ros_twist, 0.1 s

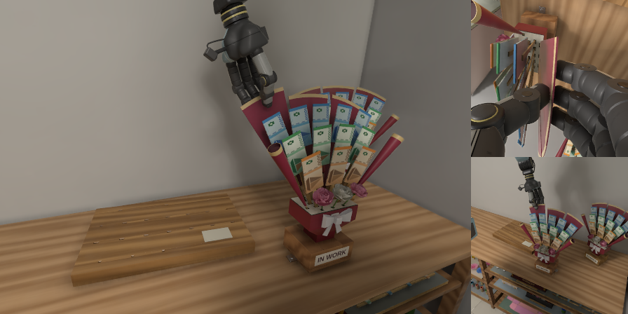R 712 -140 420, -18 -35 -92, 98 -5 -17, 0, tips 0 -10 176, 30 10 178, 0 10 177, -30 8 178. Base. Camera 188 232 490, 82 -47 -33, -49 -87 3

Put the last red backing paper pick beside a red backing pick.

twist: {linear: {x: -0.006, y: -0.007, z: -0.024}, angular: {x: 0.00, y: 0.00, z: 0.00}}
gripper: {position: 0.000}
thumb: {thumb_x: 0.000, thumb_y: 0.000, thumb_z: 0.000}
index: {index_x: 0.000, index_y: 0.000, index_z: 0.000}
middle: {middle_x: 0.000, middle_y: 0.000, middle_z: 0.000}
ring: {ring_x: 0.000, ring_y: 0.000, ring_z: 0.000}
cmd_vel: {linear: {x: 0.000, y: 0.000}, angular: {z: 0.00}}
